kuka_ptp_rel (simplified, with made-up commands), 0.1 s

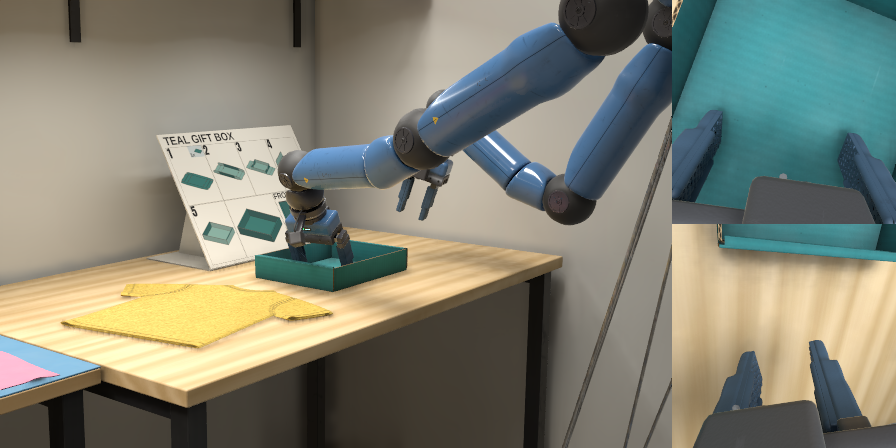R joints 7 24 103 2 -109 -106, 603 -271 111, 31 0 -95, 94 17 30, 40. L joints -16 53 29 27 -74 -76, 686 -60 20, 3 -47 -88, -100 -7 0, 94. Torso joints 597. Base. Camera -302 1498 414, 52 -84 -17, -85 -53 0

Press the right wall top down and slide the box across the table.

R: PTP_REL {A1 0.03, A2 -0.08, A3 0.17, A4 0.02, A5 -0.05, A6 -0.01}
L: PTP_REL {A1 0.01, A2 -1.05, A3 3.84, A4 -0.28, A5 -2.46, A6 1.25}
